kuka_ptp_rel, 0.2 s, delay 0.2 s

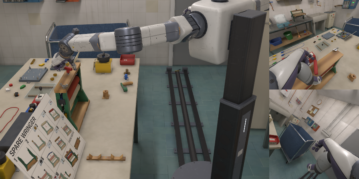R joints 84 89 -93 116 -154 34 -111, 574 -441 333, 49 -4 -87, 87 -8 50, 52, tips 15 13 124, 24 80 125, 7 80 125, -10 40 66, -22 39 59. L joints 41 97 -55 86 116 -37 18, 501 587 292, 19 -46 -87, -88 -48 6, 43, tips 15 -7 124, 15 -87 126, 7 -43 74, -10 -40 66, -21 -39 60. Torso joints 782. Base. Camera -774 1296 882, 66 -60 -45, -68 -74 -2

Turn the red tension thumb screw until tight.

R: PTP_REL {A1 0.00, A2 -0.04, A3 0.00, A4 -0.07, A5 0.04, A6 -0.02, A7 -0.03}
L: PTP_REL {A1 -0.48, A2 -1.50, A3 3.18, A4 3.28, A5 -14.06, A6 -7.07, A7 13.96}
L: GRIP(42.4)
